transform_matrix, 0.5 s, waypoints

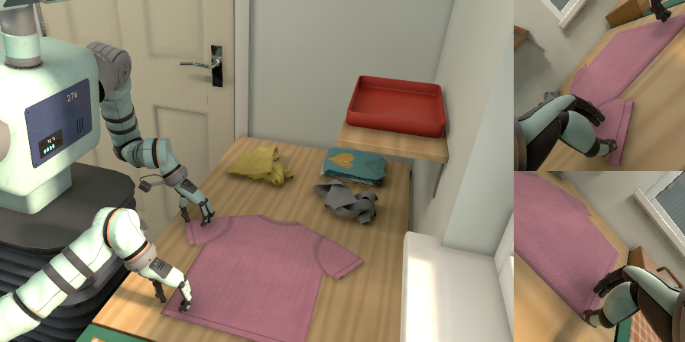R 389 -110 27, 0 0 -100, 100 1 0, 32, tips 13 17 105, 18 60 105, 4 62 105. L 319 152 27, 0 0 -100, -100 0 0, 33, tips 13 -17 105, 18 -62 105, 4 -63 105. Base. Camera 728 -653 723, -25 82 -52, 95 31 2
right matrix: -0.007 1.000 -0.003 0.389 1.000 0.007 -0.003 -0.110 -0.003 -0.003 -1.000 0.027; gripper: 0.032; thumb: 0.013 0.017 0.105; index: 0.018 0.060 0.105; middle: 0.004 0.062 0.105
left matrix: 0.000 -1.000 0.002 0.319 -1.000 0.000 0.002 0.152 -0.002 -0.002 -1.000 0.027; gripper: 0.033; thumb: 0.013 -0.017 0.105; index: 0.018 -0.062 0.105; middle: 0.004 -0.063 0.105
base: 0.000 0.000 0.000

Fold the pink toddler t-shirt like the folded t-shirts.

right matrix: -0.001 1.000 0.002 0.389 1.000 0.001 -0.002 -0.110 -0.002 0.002 -1.000 0.013; gripper: 0.025; thumb: 0.013 0.020 0.105; index: 0.018 0.059 0.106; middle: 0.004 0.059 0.106
left matrix: 0.000 -1.000 0.001 0.317 -1.000 0.000 0.001 0.152 -0.001 -0.001 -1.000 0.013; gripper: 0.032; thumb: 0.013 -0.017 0.104; index: 0.018 -0.061 0.105; middle: 0.004 -0.062 0.105
